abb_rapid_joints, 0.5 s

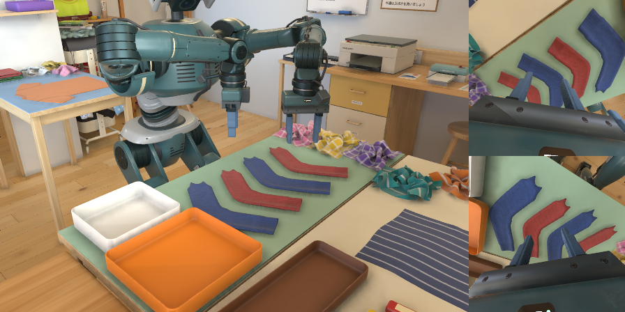R joints 113 32 -103 122 -73 80 -132, 340 -83 175, -1 0 -100, -62 78 1, 56. L joints 102 4 -99 65 105 -88 16, 522 -16 176, -1 0 -100, -69 -73 0, 56. Torso joints 293. Base. Camera 1040 -816 565, -62 66 -42, 73 69 -1
T_ROB_R: MoveAbsJ [112.9,32.4,-102.8,122.1,-73.2,79.8,-132.4], vmax, fine, tool0;
T_ROB_R: g_MoveTo 56.3;
T_ROB_L: MoveAbsJ [102.2,4.3,-99.4,65.1,104.9,-87.9,16.2], vmax, fine, tool0;
T_ROB_L: g_MoveTo 56.3;
Set_torso [293.3];
Set_base [0.0,0.0,0.0];

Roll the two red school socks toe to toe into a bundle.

T_ROB_R: MoveAbsJ [106.8,26.2,-107.3,126.1,-82.4,73.2,-135.7], vmax, fine, tool0;
T_ROB_R: g_MoveTo 41.3;
T_ROB_L: MoveAbsJ [95.7,-3.8,-102.0,55.2,102.1,-83.4,-0.9], vmax, fine, tool0;
T_ROB_L: g_MoveTo 42.3;
Set_base [-0.2,-0.2,0.0];
